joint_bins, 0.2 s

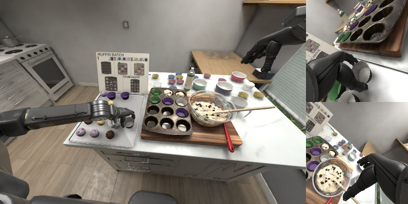R joints 156 59 -126 108 101 -76 43, 477 -277 1292, 0 0 -100, 100 0 0, 81, tips 13 -10 103, 18 89 104, 3 90 105, -11 90 102, -24 88 86. L joints 82 67 -100 127 52 -48 42, 451 183 958, 0 0 -100, -85 52 0, 60, tips 13 -4 105, 20 -76 106, 5 -76 105, -8 -34 53, -17 -33 48. Torso joints 767. Base. Camera 135 9 1441, 71 8 -70, 11 -99 0

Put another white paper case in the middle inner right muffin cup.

128 128 128 128 128 128 128 255 128 128 128 128 128 128 128 128 128 128 128 128 128 128 128 139 126 135 131 146 117 123 140 128 128 128 128 128 128 128 128 128 128 128 127 128 128 127 128 128 128 128
